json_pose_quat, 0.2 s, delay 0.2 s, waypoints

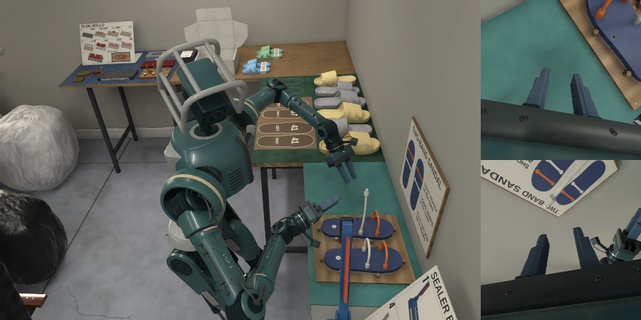R 429 30 199, 73 64 24, -17 51 -84, 36. L 471 280 95, 48 -34 -81, -58 -82 1, 30. Base. Camera 461 -937 1088, -27 76 -60, 96 27 -9
{"right": {"position": [0.429, 0.030, 0.199], "rotation": [0.775, -0.477, 0.393, -0.131], "gripper": 0.036}, "left": {"position": [0.471, 0.280, 0.095], "rotation": [0.096, 0.906, -0.287, 0.295], "gripper": 0.030}, "base": [0.000, 0.000, 0.000]}

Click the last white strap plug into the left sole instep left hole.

{"right": {"position": [0.447, 0.040, 0.204], "rotation": [0.831, -0.260, 0.492, -0.018]}, "left": {"position": [0.470, 0.279, 0.096]}}
